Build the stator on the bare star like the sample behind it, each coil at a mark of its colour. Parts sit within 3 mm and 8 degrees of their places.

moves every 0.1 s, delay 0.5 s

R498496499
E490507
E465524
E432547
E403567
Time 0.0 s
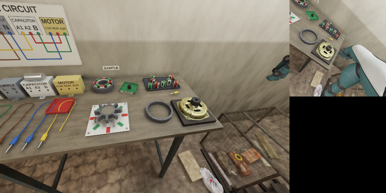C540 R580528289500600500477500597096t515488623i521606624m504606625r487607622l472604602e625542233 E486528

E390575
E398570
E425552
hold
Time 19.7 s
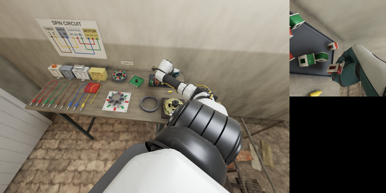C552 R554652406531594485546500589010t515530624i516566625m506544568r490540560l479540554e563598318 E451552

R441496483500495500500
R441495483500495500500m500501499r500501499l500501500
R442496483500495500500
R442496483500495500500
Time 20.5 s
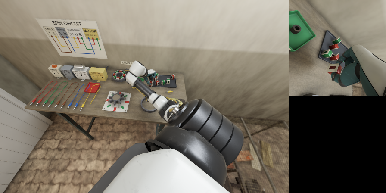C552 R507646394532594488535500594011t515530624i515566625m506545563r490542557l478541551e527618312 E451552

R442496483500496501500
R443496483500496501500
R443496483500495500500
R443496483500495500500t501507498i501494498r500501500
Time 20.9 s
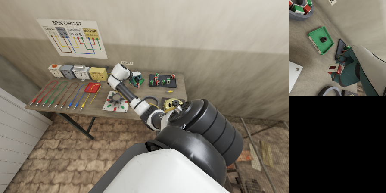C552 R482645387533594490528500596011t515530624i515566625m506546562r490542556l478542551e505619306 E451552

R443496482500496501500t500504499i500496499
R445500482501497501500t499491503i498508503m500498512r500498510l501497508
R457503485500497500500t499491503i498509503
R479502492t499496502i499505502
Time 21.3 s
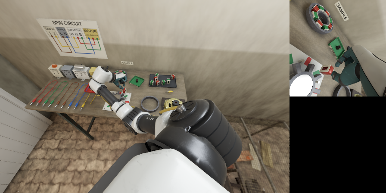C552 R457644381534594492522500598000t516537622i517557623m506545562r490542556l478542551e486614300 E451552

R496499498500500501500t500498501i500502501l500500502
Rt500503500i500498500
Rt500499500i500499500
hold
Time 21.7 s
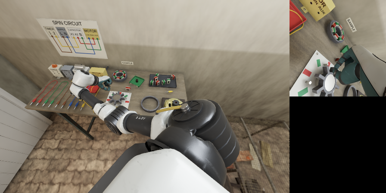C552 R433643374534594494516500599000t516540622i516556623m507544565r490542559l478541553e470604297 E451552

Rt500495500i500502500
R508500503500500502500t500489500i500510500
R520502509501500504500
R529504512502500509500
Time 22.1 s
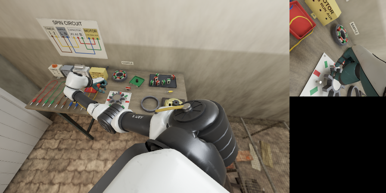C552 R428644373534594495515500599003t515535624i516562625m506543574r490541566l478539559e467600297 E451552

R530504512502500514500i499502500
R531504512503500519500
R531504512504501523500
R532505512504501525500
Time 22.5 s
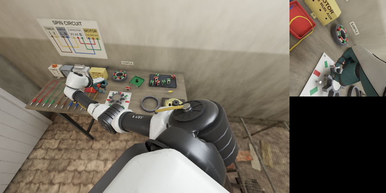C552 R429644373533594495515501599009t515530624i516564625m506544574r490541566l478539559e468601297 E451552

R532504513504500527500
R533505513505500528500
R533506513505500529500
R532506512504500528500
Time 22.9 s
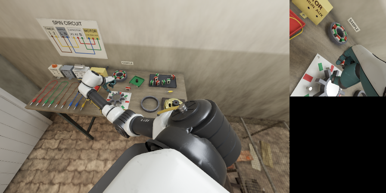C552 R440647379514599498515500599018t515524624i515570625m506544574r490541566l478539559e482614296 E451552

R530505512504500525500
R528506511503500522500
R526506511503500519500
R524505510502501514500
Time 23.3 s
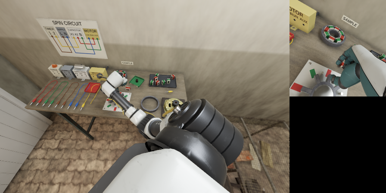C552 R452650385476597504515500599019t515524624i515570625m506544574r490541566l478539559e508624297 E451552

R521504509502501509500
R513502506501500505500
R505500502
hold
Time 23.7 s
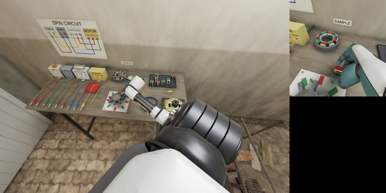C552 R463652391442581509515500599019t515523624i515570625m506544574r490541566l478539559e537624299 E451552

hold
hold
hold
hold
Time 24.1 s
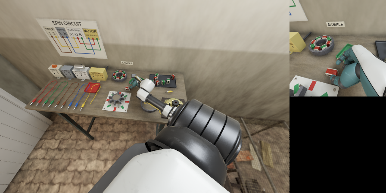C552 R471654395430571511516500599019t515523624i515570625m506544574r490541566l478539559e550620300 E451552

R499500500
hold
hold
hold
R498500500506498500500
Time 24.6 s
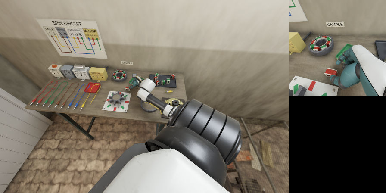C552 R472654395430571511515500599019t515523624i515570625m506544574r490541566l478539559e550620300 E451552

R496504500510497499500
R491514500507498499500
R486521502i500499500
R486522502t500505499i501495499m500500499r500500499
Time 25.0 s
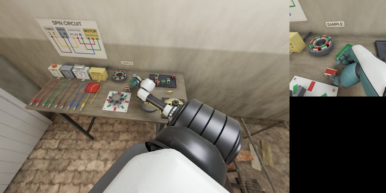C552 R472655395430571511515500599019t515523624i515570625m506544574r490541566l478539559e550620300 E451552

R488518502t500504500i500496500m499500500r500499500
R493510501t500500501i500499500
R497503500t500504500i500496499m500500499r500500499l501500499
Rt500503500i500496500m500500501r500501500l501500500
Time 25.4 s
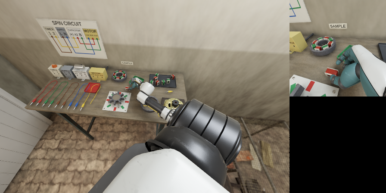C552 R469659396431570515512490599019t515523624i515570625m506544574r490541566l478539559e546622298 E451552

Rt500504500m500500501
Rt500503501i500498501r500500501l500500501
R500496499t500503500i500496500
R500484499500500499500i500497499
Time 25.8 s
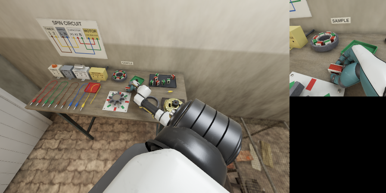C552 R465666397430570515512490599014t515526624i515567625m506543574r490540566l478539559e538625297 E451552

R503471501500499497500t500508498i501492498m500500498r500500498l500500498
R517465508499497490500t501508498m500500497r500500497
R532469515498495483500t501509498i501492498m500500497l501500497
R543477521498492477500t501509497i501492497m500500497r500500497
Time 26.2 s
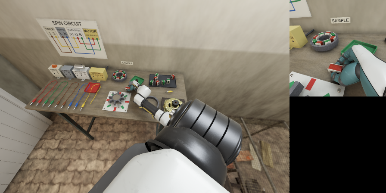C552 R465666397430570516512490599008t515531625i515563626m506543574r490540566l479539560e538625297 E451552

R548486523498491473500t501510497i501490497m500500497r500500497l501500497
R548490523499491470500t502511496i502489496m500500497r500500497
R546491522500491470500t502512496m500500497r500500497l500500498
R543492521501491470500i502488496m500500497r500500497l500500498
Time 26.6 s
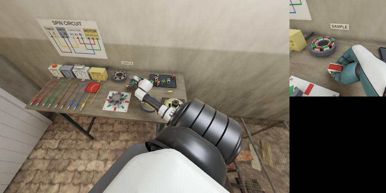C552 R471655399438577513509490599004t515533624i516560625m506543572r490540564l479539558e544622301 E451552

R543493520503491469500t501510497i501491497m500500497l500500498
R543494519504491469500t501512497i501490497m500500497r499501498l500501498
R544494519505491469500t501512496i502489496m500500497
R545495520506491470500m500501498
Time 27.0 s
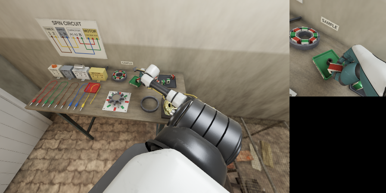C552 R492651409471596505493492599002t515534624i516559625m506544569r491540560l479539555e553610313 E451552

R546496520508490471500r500501499l500501499
R547497520509491471500
R547501519509492473500
R537513514508493479500t501512496m500500499r500502499
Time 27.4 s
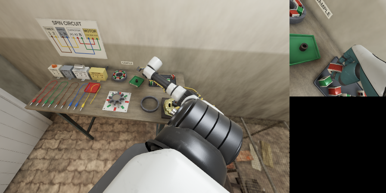C552 R512649418515599508477496597002t515534624i516559625m506544565r490540558l479540552e552605319 E451552

R524523509507494484500
R510526503505496489500
R501522500503498494500
R498512498502499497500t501510497i501491497l500501500
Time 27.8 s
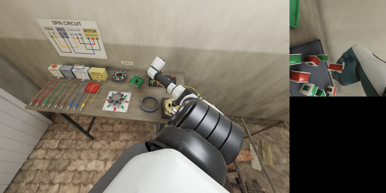C552 R534647427552583522463499593003t515534623i516559624m506545563r490541557l478541551e550604320 E451552

R499502498t501506499i500495499
Rt501504499i500496499m500500501r500500501
Rm500500502l501499501
Rr500499501
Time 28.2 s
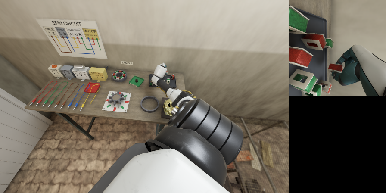C552 R544656431566568532456500590003t515534623i516559624m506545562r490543556l478541551e546608319 E451552

Rt500505499m500500502r500499501
hold
R499497498
hold
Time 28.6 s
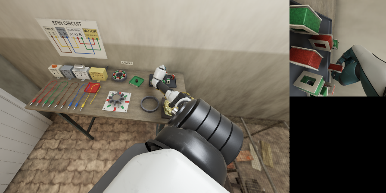C552 R544659431567566533456500590004t516534624i516560625m506545563r490543556l478542551e544609318 E451552

R500497498
hold
hold
R502501500498500505500i500496499m500500501r499500501l500500501
R503505501496500508500
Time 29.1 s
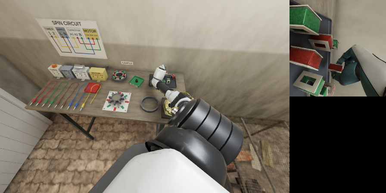C552 R544658431567566533456500590004t516533624i516560625m506544565r490542557l479541552e544609318 E451552

R503506501496500506500r500500501
R501506499t500504499
R500504498
R499502498i500497499m500500501l500500501
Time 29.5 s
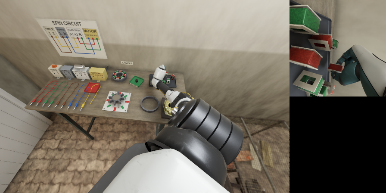C552 R544658431567566533456500590004t516533624i516560625m506544565r490542557l479541552e544609318 E451552

Rr500500501
Rt500503499
Rt500501500i500499500r500500499
Rt500499500i500501500m500500499r500500499l500500499
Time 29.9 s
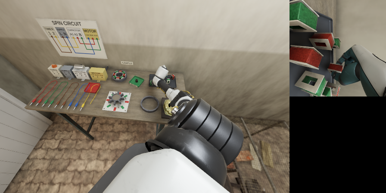C552 R545662432561573530456501590004t516534624i516560625m506544566r490542559l478541553e544608320 E451552

Rt500497500i500503500
Rt500495500i500505500
Rt500490500i500510500m500500502r500500502l501499502
Rt500492500i500507500l501499504
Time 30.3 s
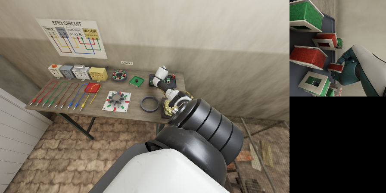C552 R545663432562573530456501590004t515533624i516560625m507544566r490542559l478541554e543608320 E451552

Rm500498505l500500503
Rm500500506r500500502l500500503
Rm500500505
Rm500501503r500500502
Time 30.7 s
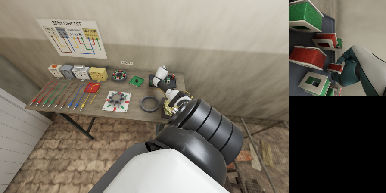C552 R544663432561573530456501590011t515529624i516565625m507544566r490542558l478541553e543608320 E451552

R497493498r500500502l500500501
R494487496
R492482494r500500502
R491480493l501499501
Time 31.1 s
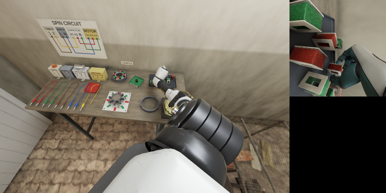C552 R544663432561573530456501590019t515523624i516571625m507543572r490542561l478540557e543608320 E451552

R492482495r500499501
R495488496r500499501
R497493498
Rr500499501
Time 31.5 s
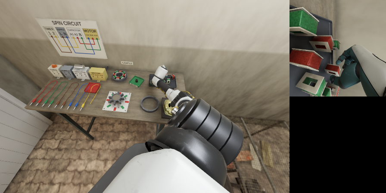C552 R543660431561573530456500590020t515522624i516571625m507544574r490542564l478540558e544608319 E451552

hold
hold
R511497498498500506500
R523496497495500512500
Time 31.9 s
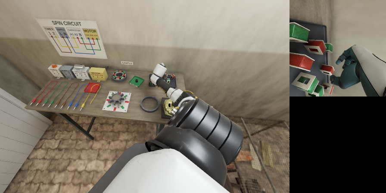C552 R540654429561573530455500590020t515522624i516571625m507544574r490541565l479539559e548607319 E451552

R527496496493500514500
R524496496493500515500
R522496497493501514500
R521496497493501513500
R520497496495500511500
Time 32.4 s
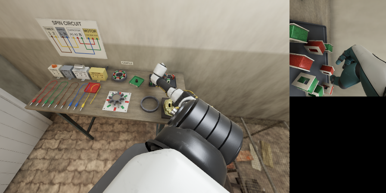C552 R542654429559575529456500590020t515522624i516571625m507544574r490540566l479539559e550606319 E451552

R519497496496500508500
R512497497
R503497498499500502500
R499498498
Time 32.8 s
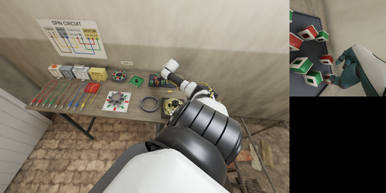C552 R551654428542588521456500590020t515522624i516571625m507544574r490540566l479539559e563595320 E451552

hold
R500499498
R501506499500502499500
R502513501i500501500
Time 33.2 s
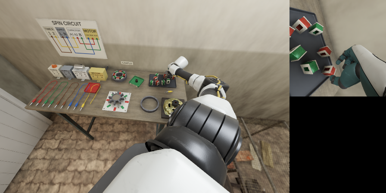C552 R558654427531594515456500590020t515522624i516571625m507544574r490540566l479539559e570587322 E451552

R502514500500502500500t500505499i500496499r500500499
R502511500t500504500i500497500r499500500
R501506499t500510500i500490500
R499502498t500501500i500499500
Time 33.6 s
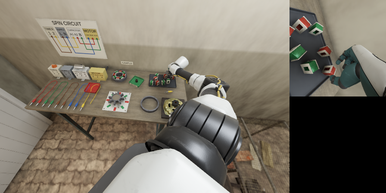C552 R559654427531594515456500590020t515522624i516571625m507544574r490540566l479539559e570587322 E451552

Rt500506499i500495499m500500498r500501498l500500498
Rt501511497i501490497m500500497r501500497l501500497
Rt501512497i501489497m500500497
R500496498t501513497i502487497m500500497r500500497l501501497
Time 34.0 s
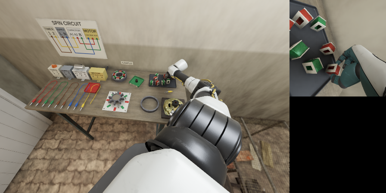C552 R560661428531594514458500591015t515526624i516568625m507544574r490540566l479539559e564593322 E451552

R499484498m500500497r500500497
R497470497m500500497r500500497l500500498
R485466493501501500500m500500497r500500497l500500498
R472472486500503500500
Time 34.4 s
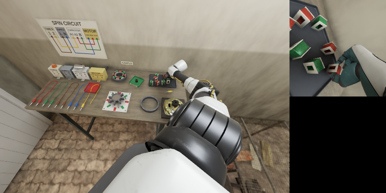C552 R560661428531594514458500591011t515529624i515566625m507544571r490540564l479539557e563594322 E451552

R460482481500504500500t501513496m500500497r500501497l500501498
R451490479500504500500
R446495477500505500500m500500497
R444495476500506500500m500501498r499501499l500501499
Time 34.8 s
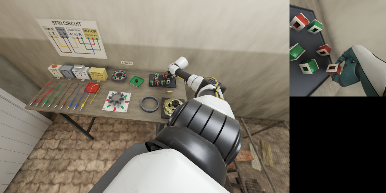C552 R559654428531594514459500591010t515529624i516565625m507544568r490540560l479540554e568589322 E451552

R443495476499506500500
R443496476499506500500
R443496477500506500500r500502499
R444496477500506500500
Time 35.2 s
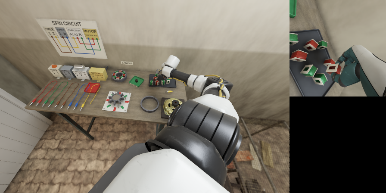C552 R541648420532594513464499593010t515530624i516565625m507544564r491541557l479541552e572585321 E451552

R444496477500507500500
R444496476500507500500
R444496476500507499500
R444496476500507499500
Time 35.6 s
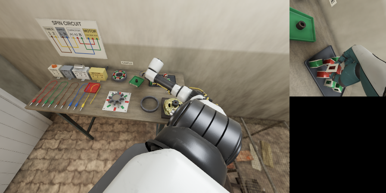C552 R518646410533594510473500596011t515530624i516565625m507545563r490542556l478541551e558603317 E451552

R445496476500507500500
R445496476500507500500
R445496477500507500500
R445496477500507500500
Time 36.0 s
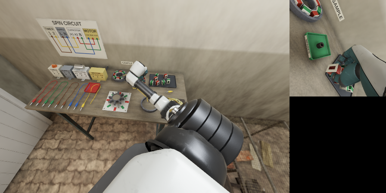C552 R494645401533594506482499598011t515530624i516565625m507545563r490543556l478541551e533617312 E451552

R445495476500506500500
R445495476500506500500
R445496476500506500500
R446497476500506500500
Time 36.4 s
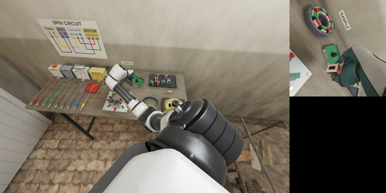C552 R470644391534594503493500600011t515530624i516565625m507545563r490543556l478541551e506620305 E451552

R448500476500505501500
R454506477500504501500
R474518482500504500500
R495528489500503500500
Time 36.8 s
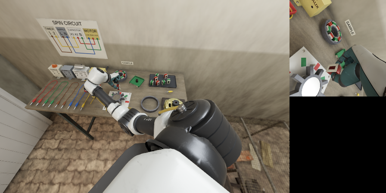C552 R447643381535594499502500600011t515530624i516565625m507545563r490543556l478541551e484614299 E451552

R507529495
R509521498
R506511498
hold
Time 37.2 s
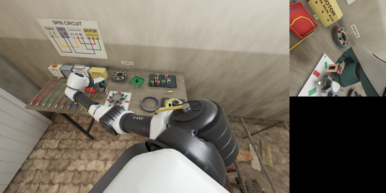C552 R426645372534594497509500600011t515530624i516565625m507545563r490543556l478541551e468602296 E451552

R500498498
R500497498501501500500
hold
R501498499500500500500
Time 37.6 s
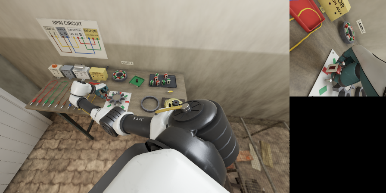C552 R428656370534594496512500599011t515530624i516565625m507545563r490543556l478541551e468603295 E451552

hold
hold
hold
hold
